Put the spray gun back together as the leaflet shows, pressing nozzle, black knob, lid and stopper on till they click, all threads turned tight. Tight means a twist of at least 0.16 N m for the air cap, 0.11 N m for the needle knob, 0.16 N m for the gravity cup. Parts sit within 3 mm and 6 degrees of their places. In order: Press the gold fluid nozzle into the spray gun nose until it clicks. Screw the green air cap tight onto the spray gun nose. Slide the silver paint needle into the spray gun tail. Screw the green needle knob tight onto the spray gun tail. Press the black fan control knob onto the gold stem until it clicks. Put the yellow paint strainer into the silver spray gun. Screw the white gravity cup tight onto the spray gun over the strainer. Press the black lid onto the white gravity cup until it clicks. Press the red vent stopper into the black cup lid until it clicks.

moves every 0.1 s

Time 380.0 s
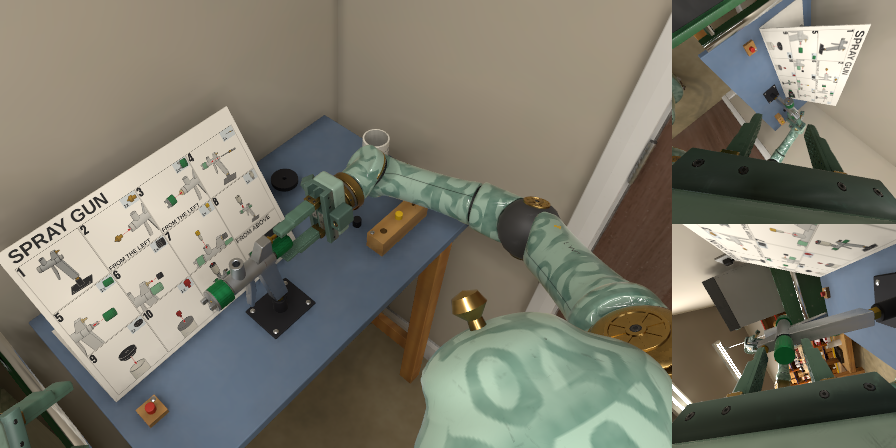C551 R475680390432500426502600498048e570668388 L429644308516564575480427566060e420651207

R500500500536499539500
R500500499536499539500
R500499500536499539500
R500499499536500539500
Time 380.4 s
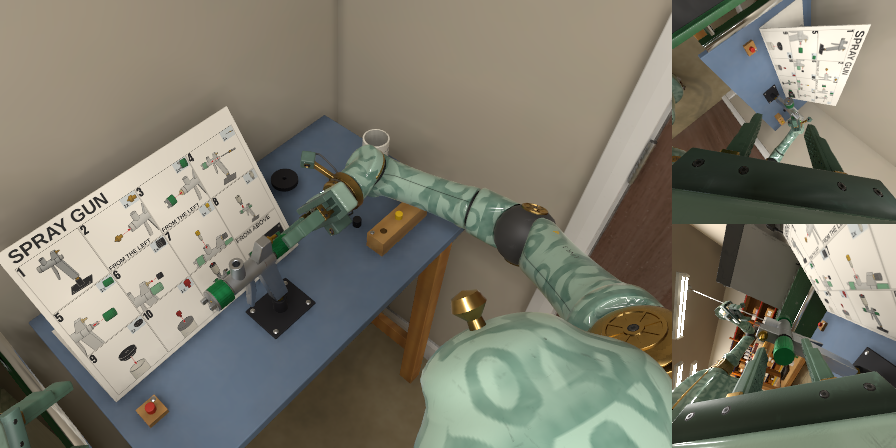C551 R475680390433500426450574546048e569670386 L429644308516564575480427566060e420651207

R500499499536500539500
R500499499535500537500
R500499500530499531500
R501499500523499524500
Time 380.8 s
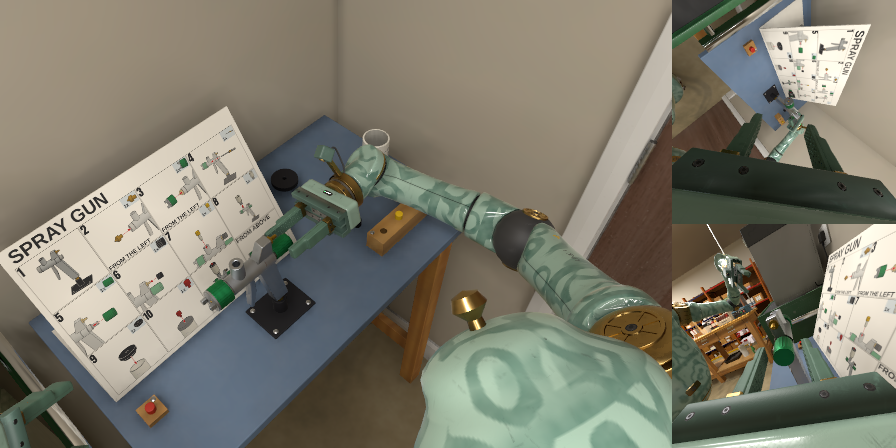C551 R475680390433501426427515567048e569672385 L429644308516564575480427566060e420651207

R501499500513500514500
hold
hold
R500500500499500500460
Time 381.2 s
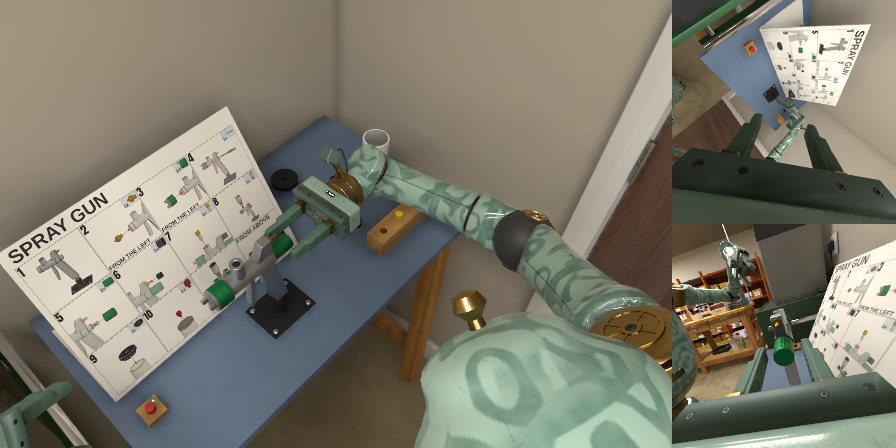C551 R475680390432500427427504568048e569672385 L429644308516564575480427566060e420651207

R500500500499500500460
R500499500500500500460
R500499500501500500474
R500499500499500498500
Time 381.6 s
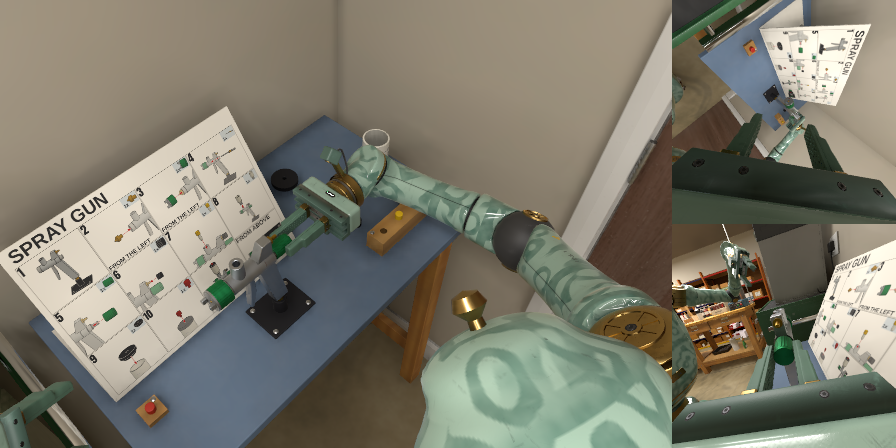C551 R475680390432500426426504568026e569673385 L429644308516564575480427566060e420651207

R500499500492500491500
R500499500484500482500
R500499500474500472500
R500499500468501465500e502493504
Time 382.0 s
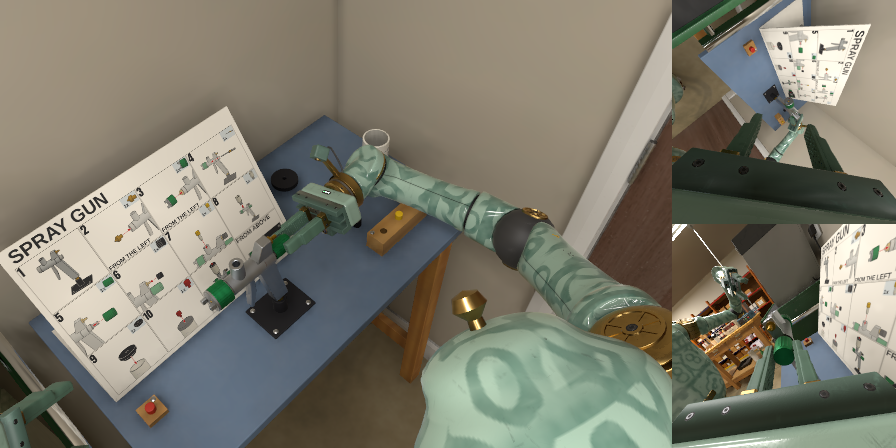C551 R475680390433500426434545560026e569672386 L429644308516564575480427566060e420651207

R500499500465501462500
R500499500464501461500
R500499500464501461500
R501499500464501461500
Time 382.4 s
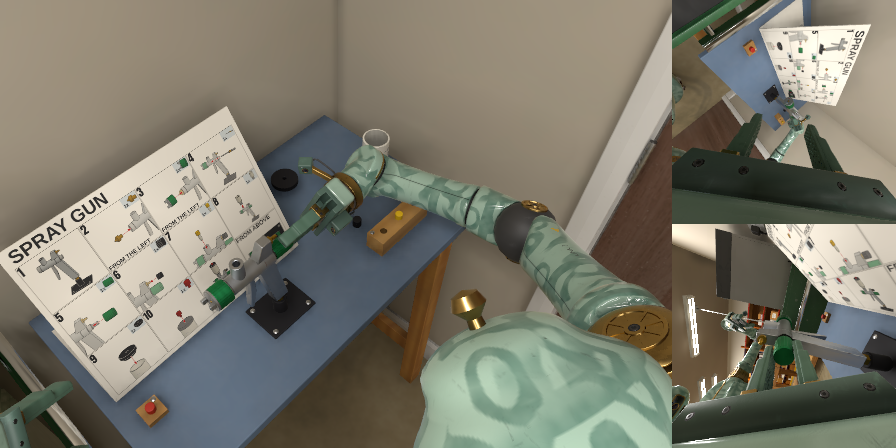C551 R475680390433500426475594522026e569669387 L429644308516564575480427566060e420651207

R501499500464501461500
R501499499464501460500
R501499499465501460500
R501499499465501460500
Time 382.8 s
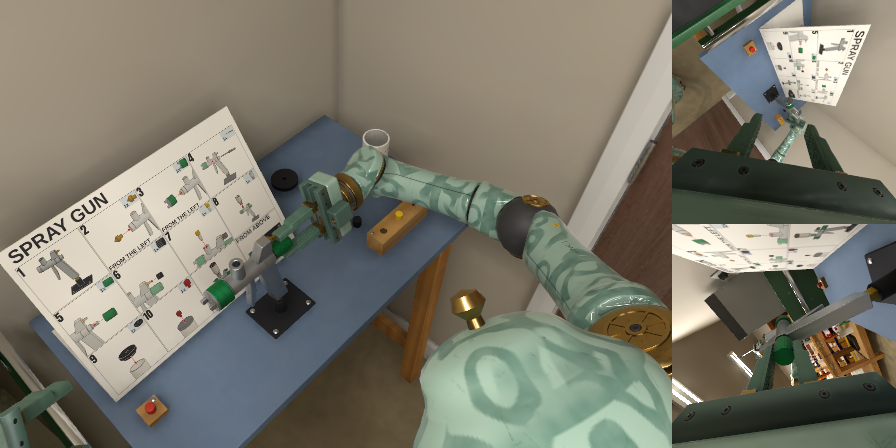C551 R475680390432499426530591472026e569667388 L429644308516564575480427566060e420651207

R501499499465501461500
R501499500464501461500
R501499500464500460500
R501499500464500461500e501489504
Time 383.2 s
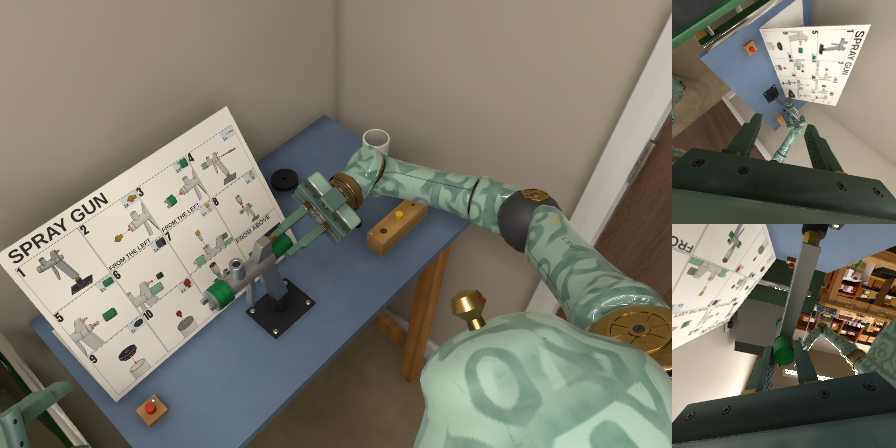C551 R475680390433500426569536437026e570665389 L429644308516564575480427566060e420651207

R501499500464501461500
R501499500464501461500
R501499500464501461500
R501499500464501461500
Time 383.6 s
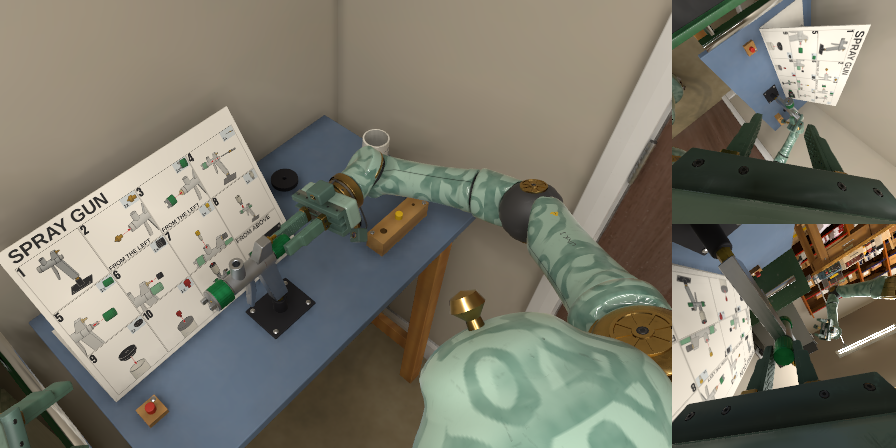C551 R475680390433500426568461438026e570661390 L429644308516564575480427566060e420651207

R501499500464501460500
R501499500464501460500
R501499500464501461500
R502499500465501461500
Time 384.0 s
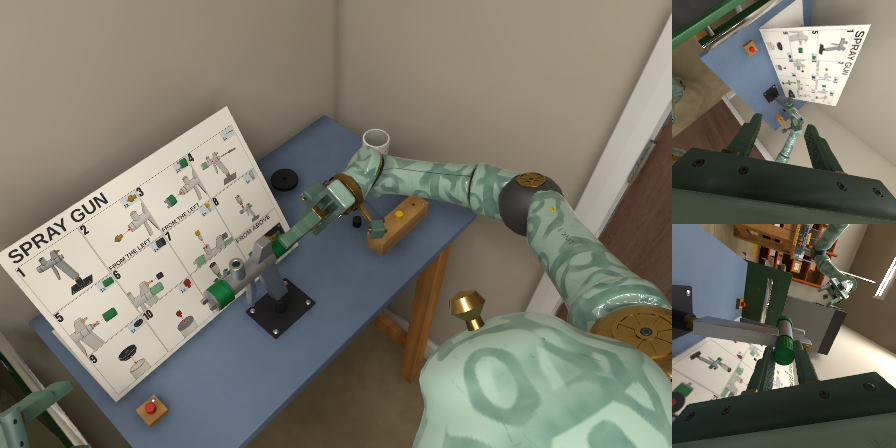C551 R475680390433499426529408475026e569659391 L429644308516564575480427566060e420651207

R502500500465501460500
R502500500465501461500
R502500500471501467500
R502500500479501475500
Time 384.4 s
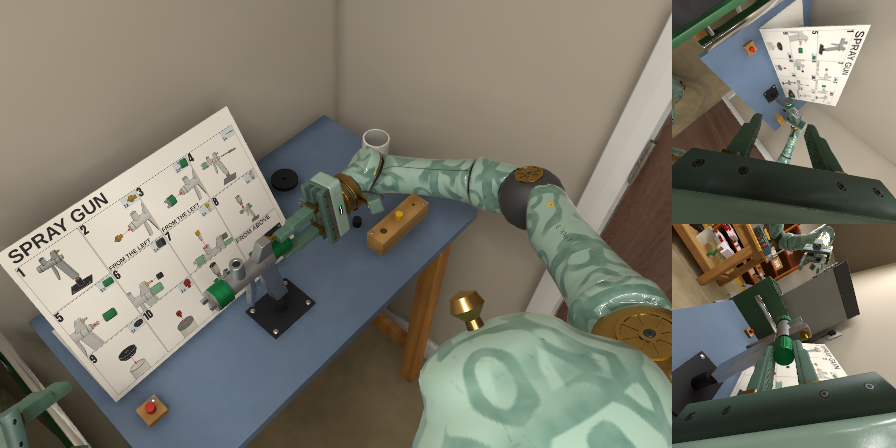C551 R475680390433499426479404520026e569656392 L429645308516564575480427566060e420651207

R502500500489501486500
hold
R502500500500500499500
hold
hold
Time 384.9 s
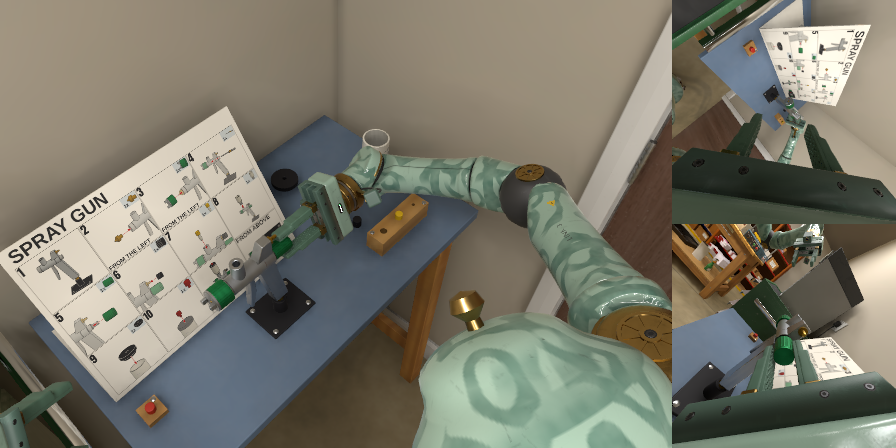C551 R475680390432500426472408526026e569655392 L429645308516564575480427566060e420651207

R502500500501500500522
hold
hold
hold
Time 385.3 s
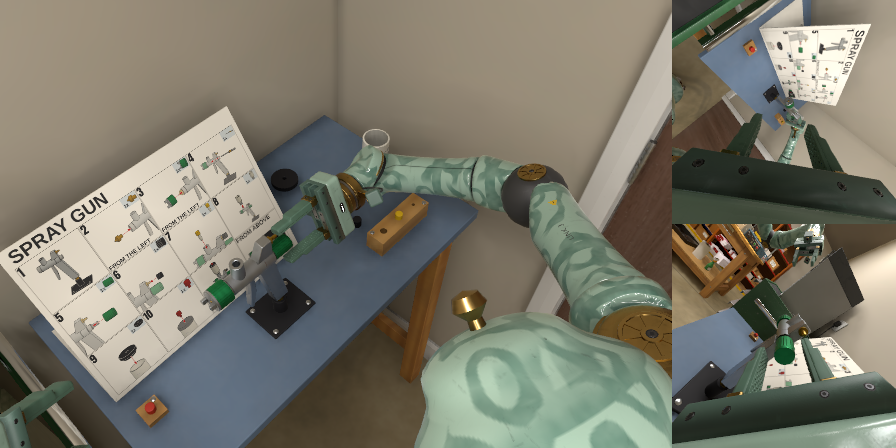C551 R475680390432500426472408526048e569655392 L429644308516564575480427566060e420651207

R500500499502500501500
R500500499508500509500
R500499500516499518500
R500499500526499528500
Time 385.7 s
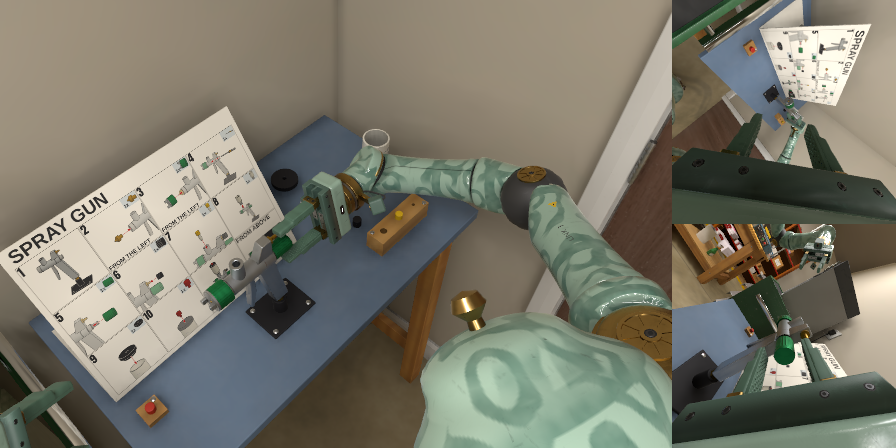C551 R475680390433500426489401511048e569656392 L429644308516564575480427566060e420651207

R500500499533499534500
R500500499535500538500
R500499500536499539500
R500499500536499539500e500504498
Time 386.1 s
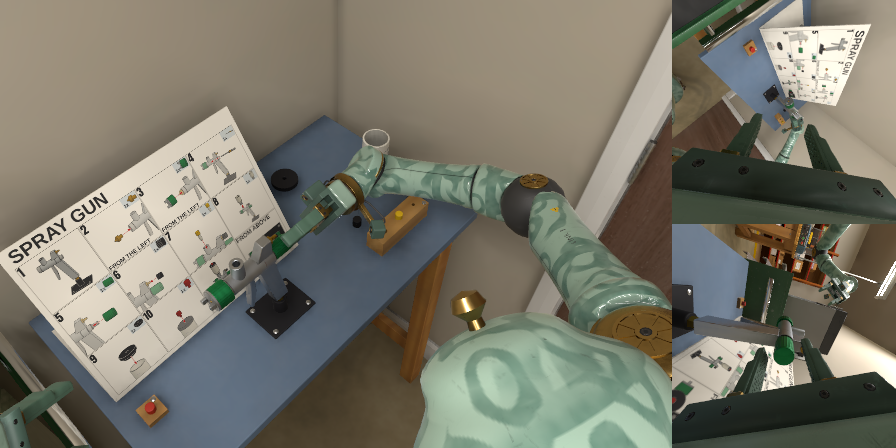C551 R475680390433500426541417462048e570659391 L429644308516564575480427566060e420651207

R500499500536499539500
R500500499536500539500
R501500500536500539500
R501499500536499539500
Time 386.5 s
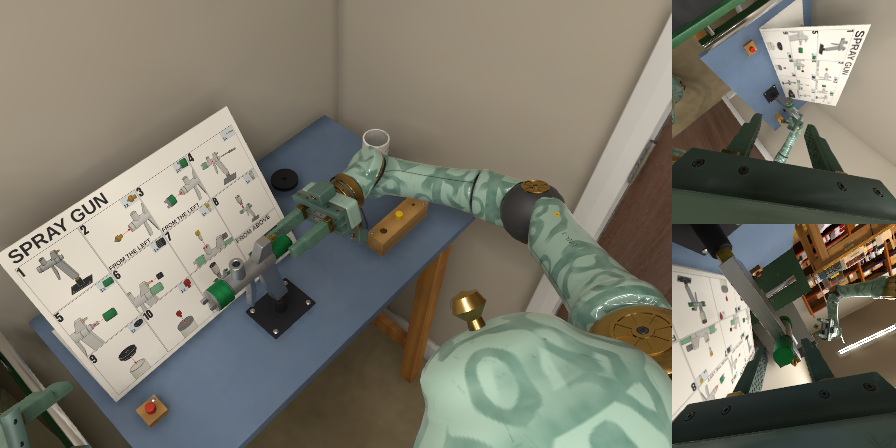C551 R475680390432500426572479434048e570662390 L429644308516564575480427566060e420651207

R500499500536499538500
R500499499536500538500
R500499499536500539500
R500500500536499539500
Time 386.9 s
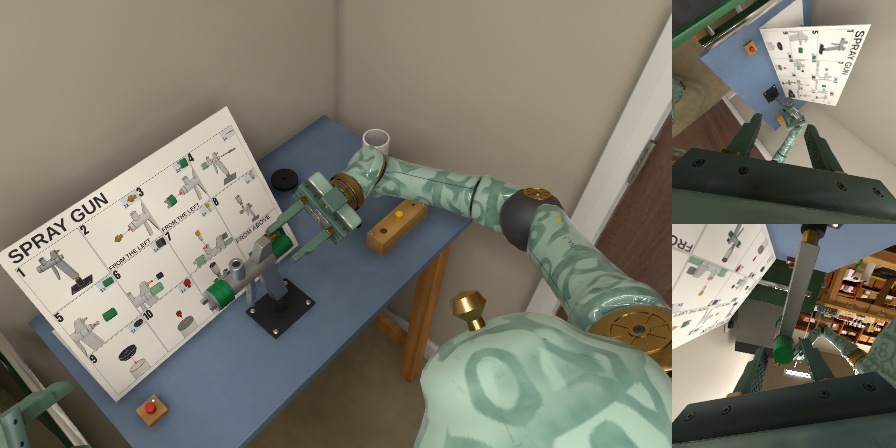C551 R475680390432500426566545439048e570665389 L429644308516564575480427566060e420651207

R500499500536499539500
R500500500536500539500
R500499499536500539500
R500499499536499539500
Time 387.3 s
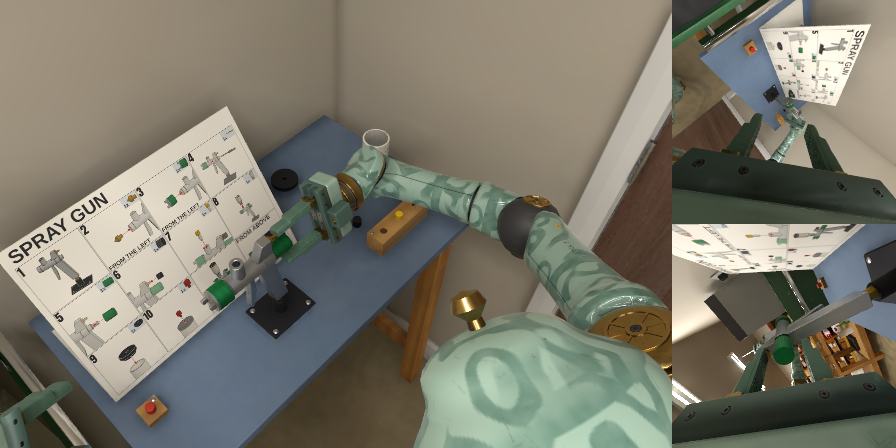C551 R475680390432500426518597484048e570668388 L429644308516564575480427566060e420651207

R500499500537499539500
R500500500536500539500
R500500499536500539500
R500499499536499539500
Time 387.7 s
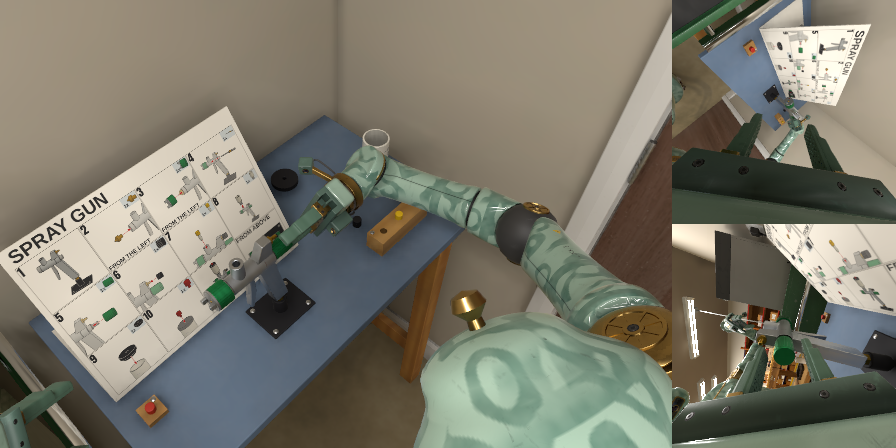C551 R475680390432500426463586534048e569670387 L429644308516564575480427566060e420651207

R500499500536499539500
R500499500536499539500
R500499500535500537500
R501499499530500532500
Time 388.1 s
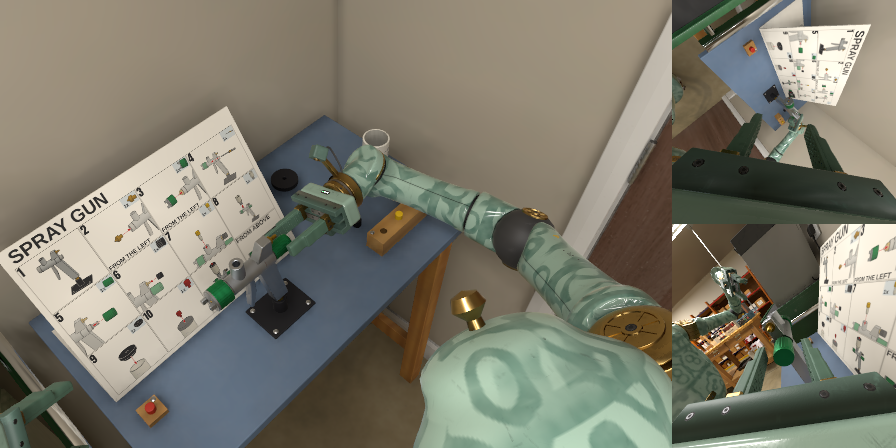C551 R475680390432500427430529565048e569672386 L429644308516564575480427566060e420651207

R501500500522500524500
R500500500512499513500
R500499500504499505500
R500499499501500501500
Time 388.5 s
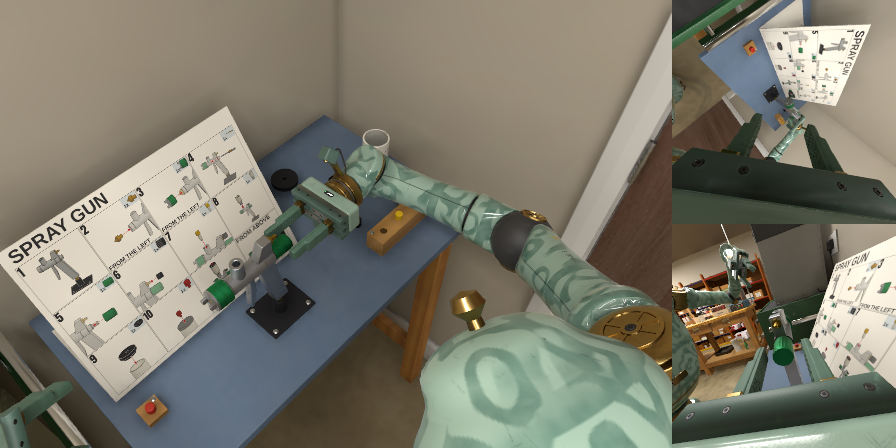C551 R475680390433500426426506567048e568673385 L429644308516564575480427566060e420651207

hold
hold
R501499500500500500460
R501499500500500500460
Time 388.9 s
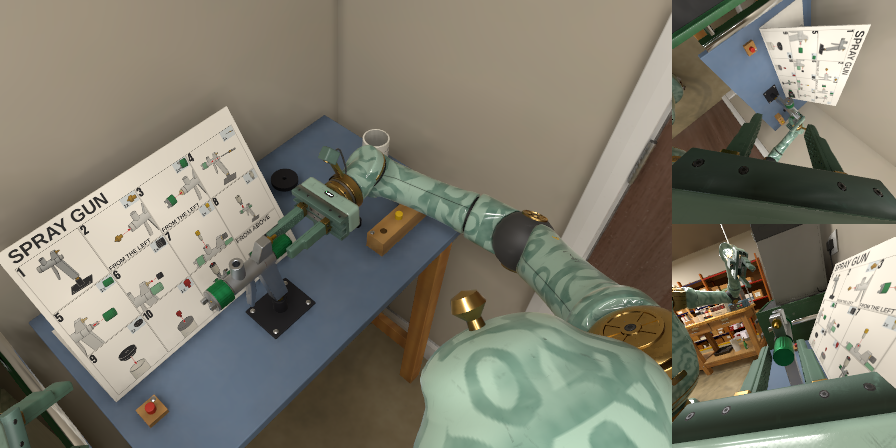C551 R475680390432500426426506567026e569673385 L429644308516564575480427566060e420651207

R500499500500500500464
hold
R500500500498500498500
R500500500492500491500
R500500500484500482500
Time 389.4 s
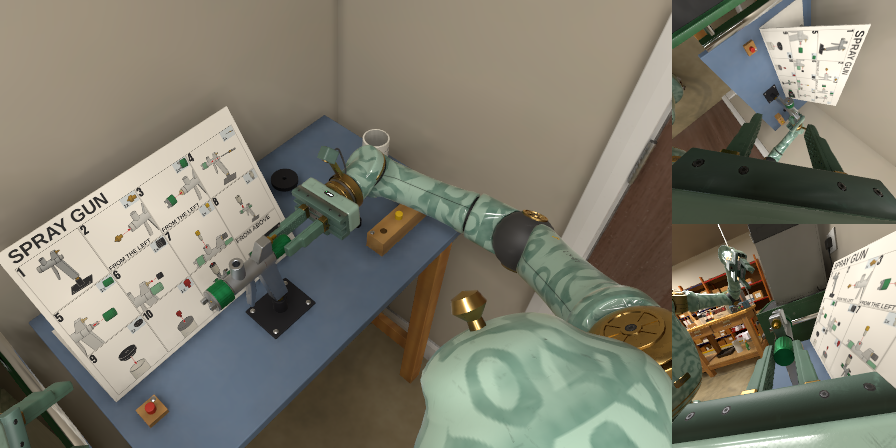C551 R475680390432500426427513567026e569672385 L429644308516564575480427566060e420651207

R500500500474501472500e502494503
R500500500468501465500
R500500500465501462500
R501500500464501461500
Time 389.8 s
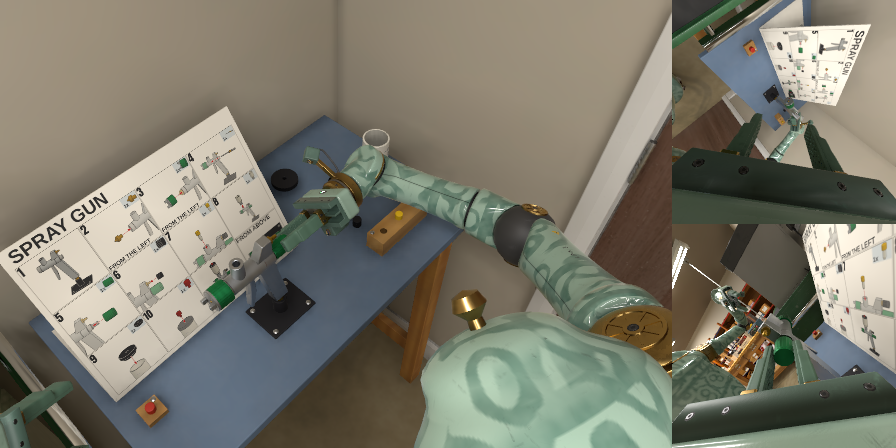C551 R475680390433500426447569548026e569670386 L429644308516564575480427566060e420651207

R501500499464501461500
R501499499464501461500
R501499499464501460500
R501499499464501460500
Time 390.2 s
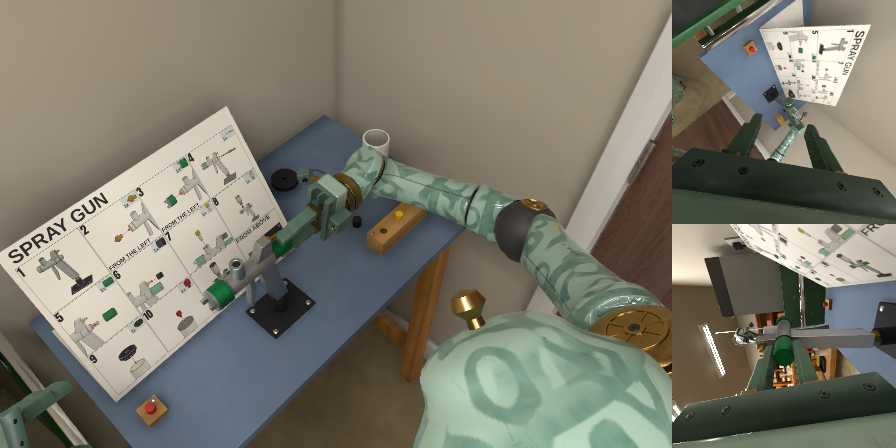C551 R475680390433499426498600501026e569668387 L429645308516564575480427566060e420651207

R501499499465501461500
R501499499465500461500
R502499499464500461500
R502499499464500460500
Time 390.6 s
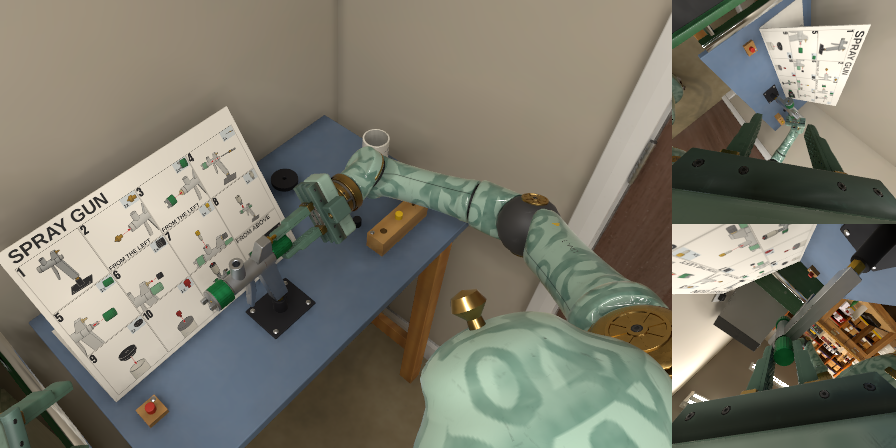C551 R475680390432499426549574454026e570666388 L429644308516564575480427566060e420651207

R502499499464500460500
R502498499464501461500
R502498500464501461500e501490505
R502498500464500461500
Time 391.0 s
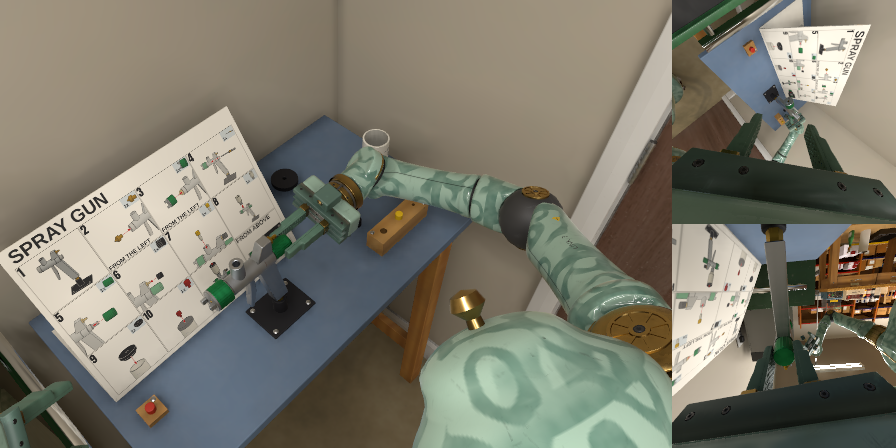C551 R475680390432500426574505432026e570663390 L429645308516564575480427566060e420651207

R501498500464501461500
R501498500464501461500
R501498500464501461500
R501499500464501461500
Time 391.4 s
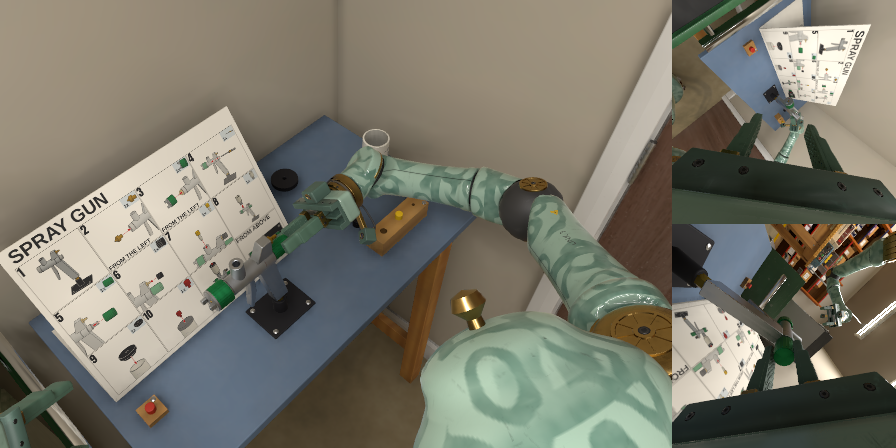C551 R475680389433500426556434450026e569660391 L429644308516564575480427566060e420651207

R501499500464501461500
R501499500464501461500
R501499501464501460500
R501499501465501461500
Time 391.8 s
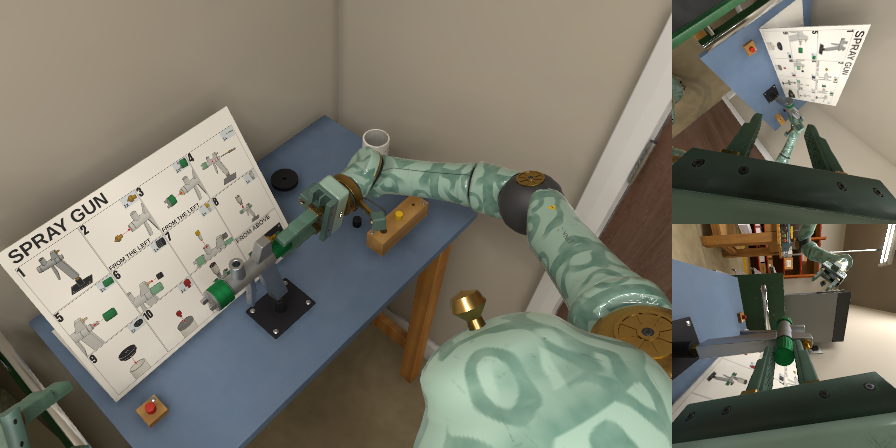C551 R475680389433499426507400495026e569657392 L429644308516564575480427566060e420651207

R502500500470501467500
R502500500478501475500
R502500500487501485500
hold
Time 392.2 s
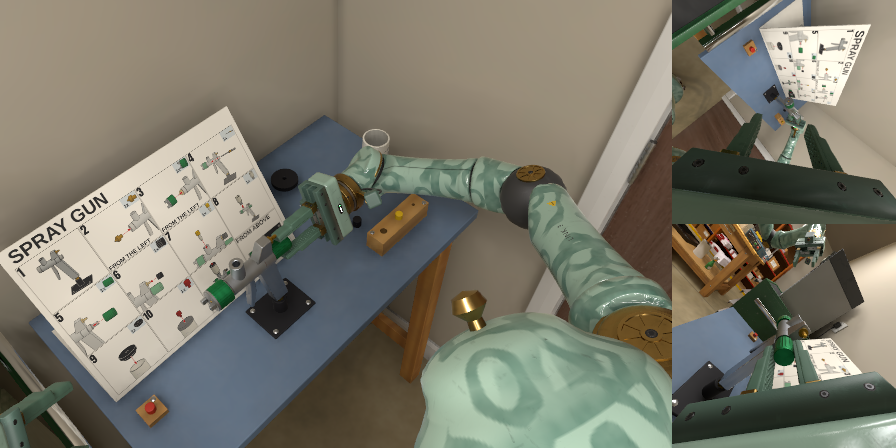C551 R475680389432500426472408526026e569655392 L429644308516564575480427566060e420651207

hold
hold
R501500500500500499522
hold
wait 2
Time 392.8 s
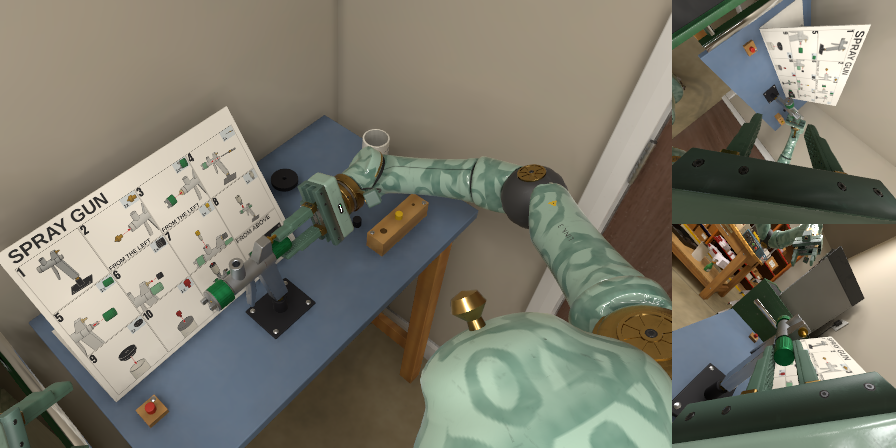C551 R475680389432500427471408527034e569655392 L429644308516564575480427566060e420651207

hold
hold
hold
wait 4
R499500499
